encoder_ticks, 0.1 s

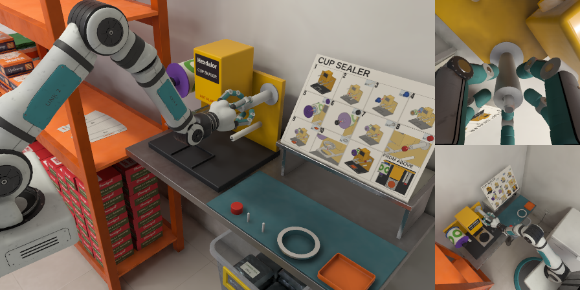R joints -6 44 109 -5 -61 6, 799 104 1049, 98 19 -4, 5 -6 100, 46, tips 0 -31 146, 30 -10 146, 18 25 146, -18 25 146, -30 -9 146. Torso joints 704. Base. Camera 56 -771 1619, 50 68 -53, 81 -59 0
1975,2544,3285,1989,1359,2121,46,0,-31,146,30,-10,146,18,25,146,-18,25,146,-30,-9,146,704,0,0,2048

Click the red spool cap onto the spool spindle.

1975,2525,3324,1989,1343,2117,47,0,-33,146,30,-10,146,18,26,146,-19,26,146,-31,-10,146,704,0,0,2048
